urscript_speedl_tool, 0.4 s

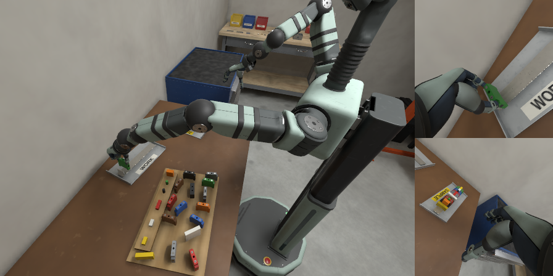R 151 440 887, 0 100 0, -82 0 58, 81, tips 13 -10 103, 18 89 104, 3 89 105, -11 90 102. L -330 638 538, 0 100 -1, 89 -1 -45, 25, tips 13 -13 104, 12 -62 105, 5 -38 53, -8 -36 47. Base. Camera 718, 3 68 74, 100 -5 0

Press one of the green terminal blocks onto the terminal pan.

speedl(in_tool([0.000, 0.000, 0.000, 0.00, 0.00, 0.00]), a=5) # right
rq_move(0) # right
set_thumb([0.000, 0.000, 0.000]) # right
set_index([0.000, 0.000, 0.000]) # right
set_middle([0.000, 0.000, 0.000]) # right
set_ring([0.000, 0.000, 0.000]) # right
speedl(in_tool([0.002, -0.003, 0.005, 0.02, 0.01, 0.02]), a=5) # left
rq_move(226) # left
set_thumb([0.000, 0.000, 0.000]) # left
set_index([0.000, 0.000, 0.000]) # left
set_middle([0.000, 0.000, 0.000]) # left
set_ring([0.000, 0.000, 0.000]) # left
set_base([0.000, 0.000, 0.000])
